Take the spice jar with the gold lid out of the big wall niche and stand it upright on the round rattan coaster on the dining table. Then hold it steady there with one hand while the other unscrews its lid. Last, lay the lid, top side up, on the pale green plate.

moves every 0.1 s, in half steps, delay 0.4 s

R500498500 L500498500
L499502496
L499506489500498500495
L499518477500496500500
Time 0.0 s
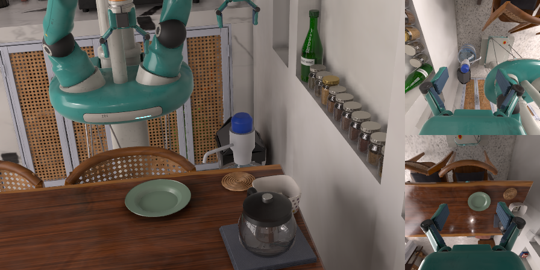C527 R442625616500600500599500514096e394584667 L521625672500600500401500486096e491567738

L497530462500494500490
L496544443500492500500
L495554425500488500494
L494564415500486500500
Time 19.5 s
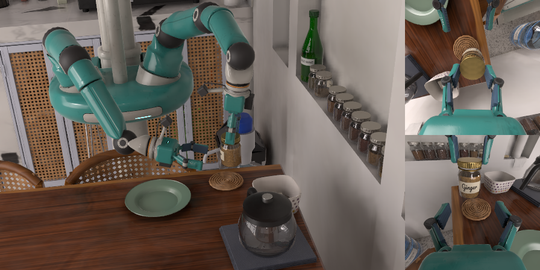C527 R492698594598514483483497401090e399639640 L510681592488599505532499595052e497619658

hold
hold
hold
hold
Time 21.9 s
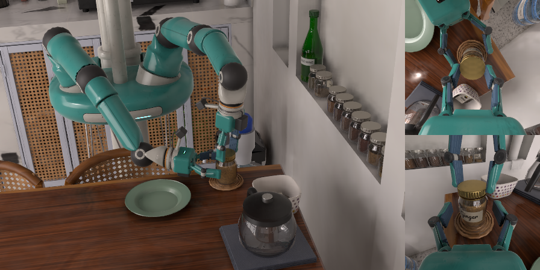C527 R505702591598509481481500402083e409655645 L508690589490599507558500581052e494629654

R499498502500500500460
R499498502500500500460
R500496500500500500460
R500496500500500500460
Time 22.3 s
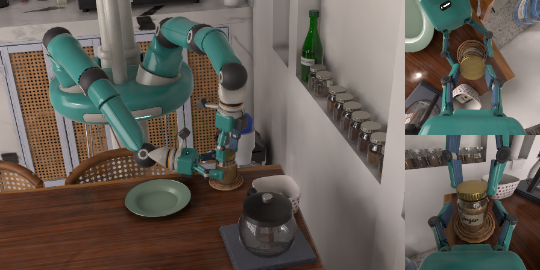C527 R506702590598509481481500402083e410657646 L508690589490599507558500581052e494628654

R499498502500500500460
R501498504500500500460
R501498504500500500490
R501498504500500500490
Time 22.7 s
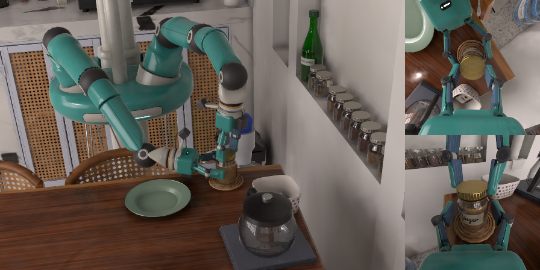C527 R506702590598509481481500402064e409657646 L508690589490599507558500581052e494628654

R501498504500500500490
hold
hold
hold
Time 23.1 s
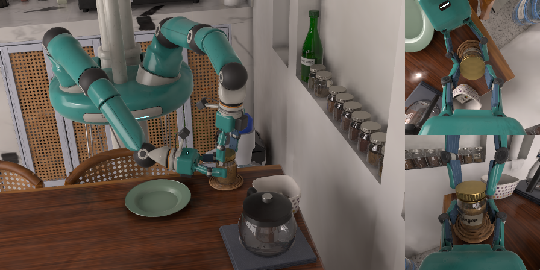C527 R506702590598509480480500402059e409656646 L508690589490599507558500581052e494628654

hold
L499500502500492500500
L499500502500480500500
R501498502 L499500502500460500500
L501500502500440500500
L501500502500420500500
L501500504500406500500
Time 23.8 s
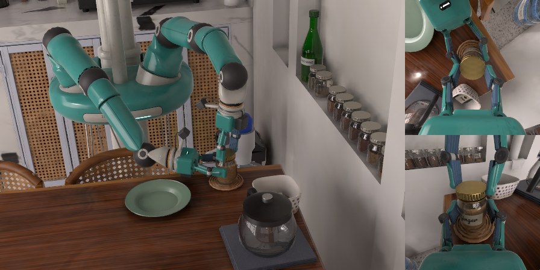C527 R506702590598509481481500402059e409657646 L508690590490599507555500584052e494627655

L501500504500400500500
L498500506500400500500
L498498506500402500500
L496498505500402500500
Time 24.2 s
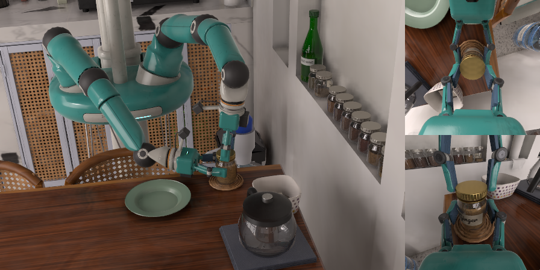C527 R506702590598509481481500402059e409657646 L508690590488599502515500599052e497622657

L496498505500402500500
L495498503501400502500
L495498503501400502500
L495498503499402502500
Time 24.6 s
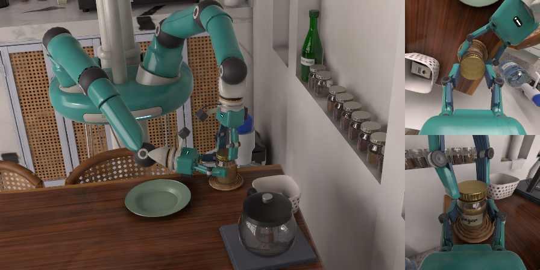C527 R506702590598509480480500402059e409656646 L508690591491599492438501578052e499611663

L493498502499402502500
L493498502499400502500
L494498500499400502500
L494498500499402502500
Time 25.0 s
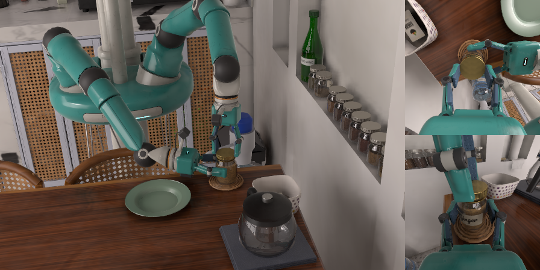C527 R506702590598509480480500402059e409656646 L507689591499599488402501518052e498606665

L494498498499402502500
L494498498499400502500
L495498496499400502500
L495498496499402502500
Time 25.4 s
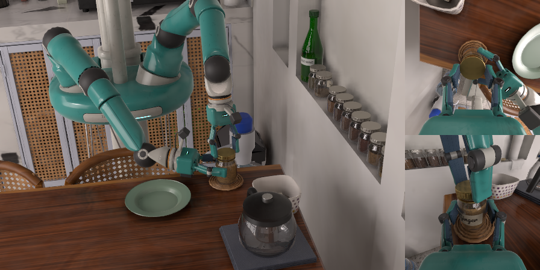C527 R506702590598508480480500402059e409656646 L506689591507599489410501456052e496605665

L495498496498402501500
L495498496498402501500
L497498495498400501500
L497498495498400501500
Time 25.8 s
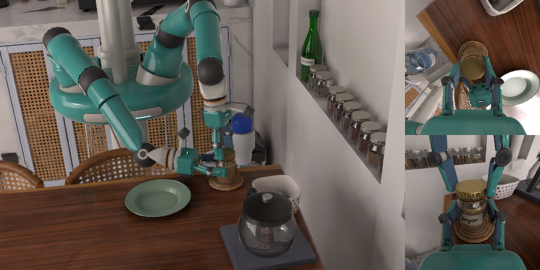C527 R506702590598509480480500402059e409656646 L506689591513599497470501404052e492609661

L499496496498402501500
L499496496498406501500
L501496496498418501500
L501496498498432501500
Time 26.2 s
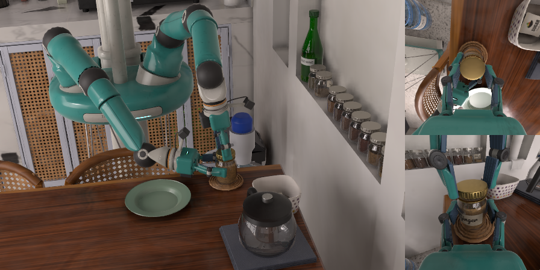C527 R506702590598508480480500402059e409656646 L506689590512599505533500406052e491614658

L499496498498454499500
L498496499500472500500
L498492499499486502500
L498488499
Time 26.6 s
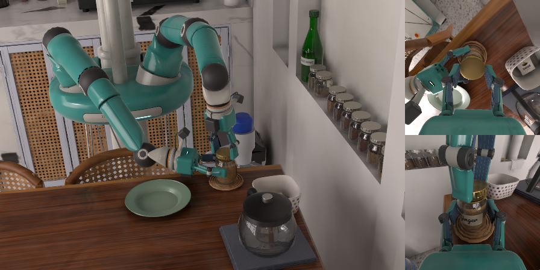C527 R506702590598509480480500402059e409656646 L506689589507599511586500448052e489625654

L498484499
L499484502
hold
L501494502
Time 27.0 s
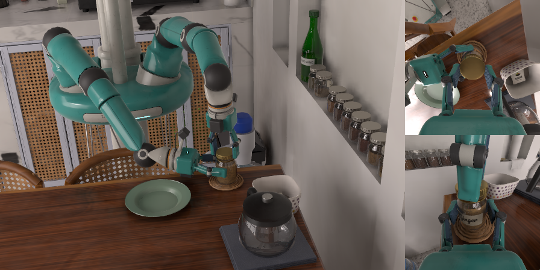C527 R506702590598509480480500402059e409656646 L506688589505599511592500460052e489627653

hold
hold
R499498502500500500526 L499488502500508500500
L500478500500516500500
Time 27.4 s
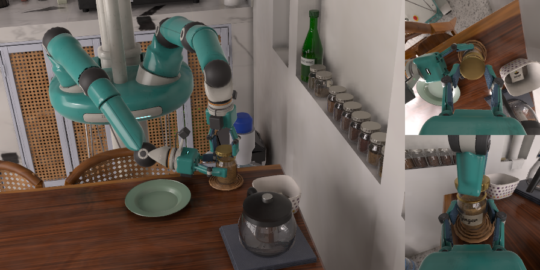C527 R506702590598509480480500402059e410656646 L506687589505599511592500460052e489626653

L498464499500532500500
R498496501 L490460497501546498500
R489494501 L471472491501562498500
R478490504 L453490484500572500500
R458486508 L440506478500578500500
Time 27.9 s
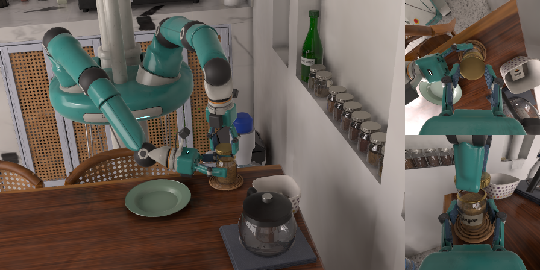C527 R506702591598509480480500402065e410656646 L506684589505599511588500453052e488625653

R440480513 L437512475500578500500
R420474522 L433516474500578500500
R409468533 L431516473499578502500
R403460546 L430516475499580502500
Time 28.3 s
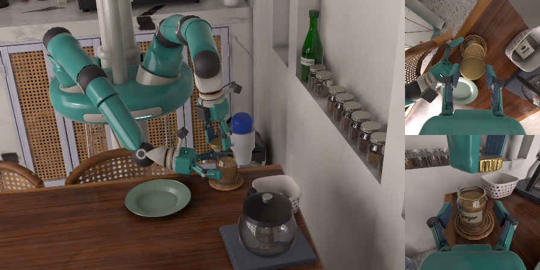C527 R503701591598509480480500402085e406650644 L499680586510599507557500418052e483620653

R402454556 L433516474498580499500
R402450563 L433518474498580499500
R401450565 L433522474500578500500
R400450564 L435536474499578502500
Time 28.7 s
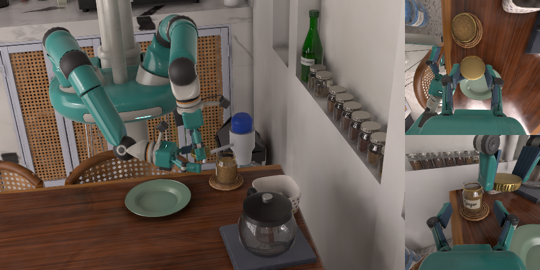C527 R486696596597509480480500402085e393633639 L485684580512599501502501400052e476621652

R400450564 L438552475499576502500
R404450563 L449560481498566499500
R411452561 L461558484498552499500
R424460552 L474542490499536502500
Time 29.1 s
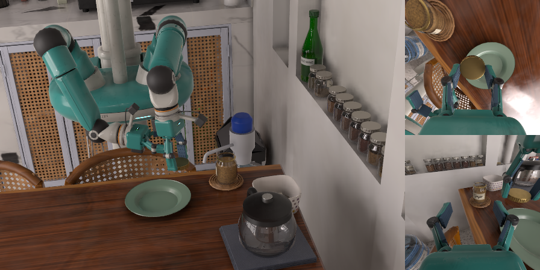C527 R465687609597509479479500402085e377616640 L471689574511599494447501415052e468626649

R438468540 L485526495499520502500
R458476527 L492510498498508499500
R475484520 L498502499
R489492509 L500496500500500500500
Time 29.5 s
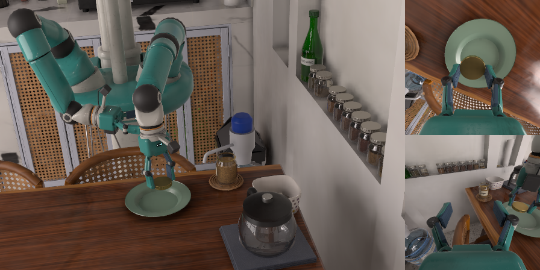C527 R445677622597509479479500402085e361604645 L460702571507599490415500447052e463636647

hold
L499498502
hold
hold
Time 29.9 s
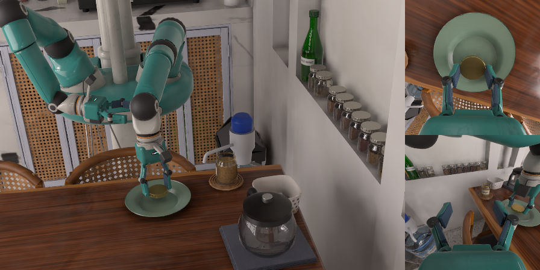C527 R437673627598509480480500402085e355601647 L459704570506599489412500452052e463637647

L500502500
L500510500
L500518500
L500520500
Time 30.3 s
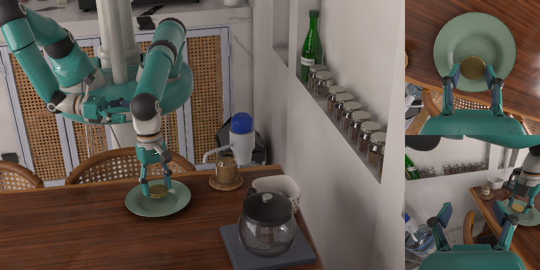C527 R437673627598509480480500402085e355601648 L459704570506599489412500452052e463638647

L499518502
L501514502
L502508501
hold
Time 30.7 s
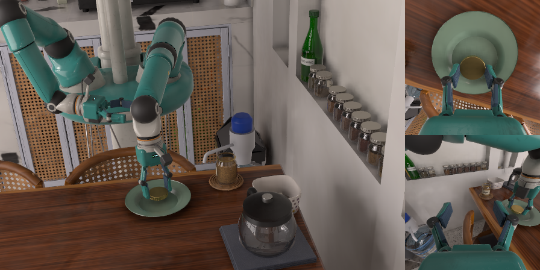C527 R437673627598509480480500402085e355601648 L459708570506599489412500452052e462641647

R499498502 L500500500
hold
L500500500500502500516
hold
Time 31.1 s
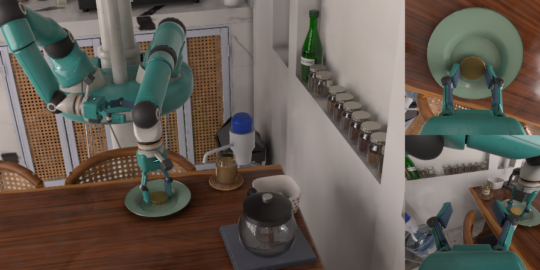C527 R437673627598509480480500402085e355601648 L459710570506599489412500452052e462643647

hold
hold
hold
L499496502
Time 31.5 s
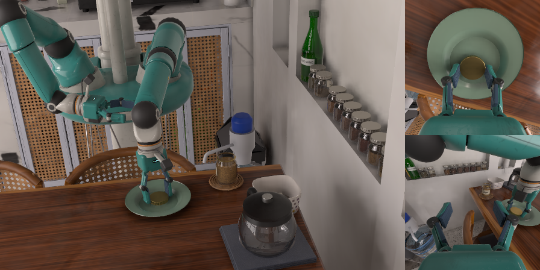C527 R437673627598509480480500402085e355601648 L459710570506599489412501453053e462643647

L499494502
L499488502
L499476502
L499456504
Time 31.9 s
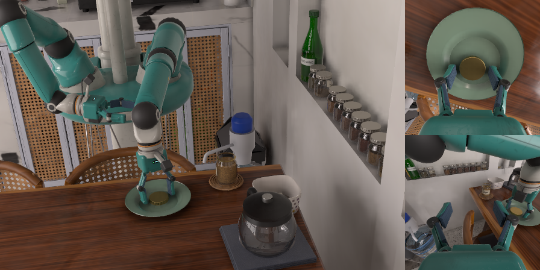C527 R437673627598509480480500402085e355601648 L459711570506599489412500453069e462643647

L500436508
L498420522
L494412536
L494418540
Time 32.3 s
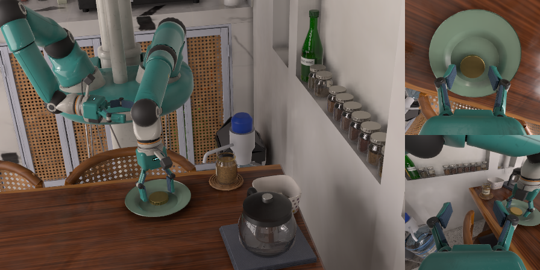C527 R437673627598509480480500402085e355601648 L459708570506599489412500453069e462641647

L495434538
L496456526
L499472516
L500486508
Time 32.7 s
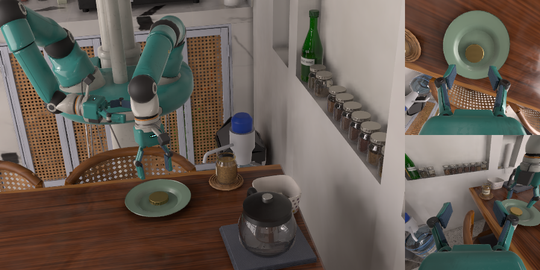C527 R437673627598509480480500402085e355601648 L458689576506599489412500453069e466617652

L499492504
hold
hold
hold
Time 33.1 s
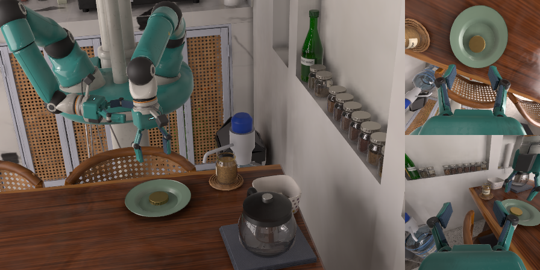C527 R437673627598509480480500402085e355601648 L458683580506599489412500453069e468610655

hold
hold
hold
hold
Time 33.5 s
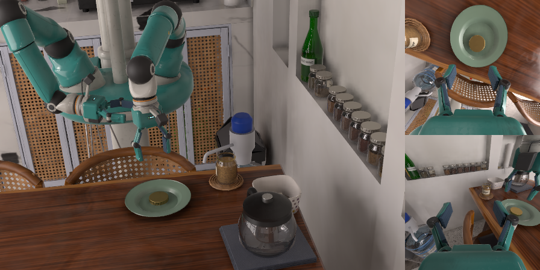C527 R437673627598509480480500402085e355601648 L458683580506599489412500453069e468610655

hold
hold
hold
hold
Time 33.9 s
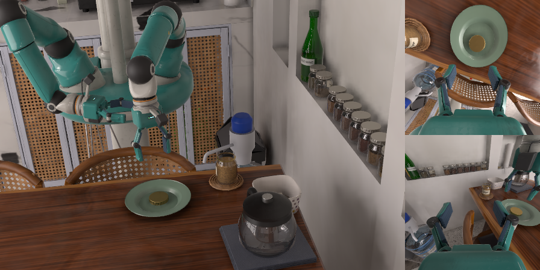C527 R437673627598509480480500402085e355601648 L458683580506599489412500453069e468610655

done
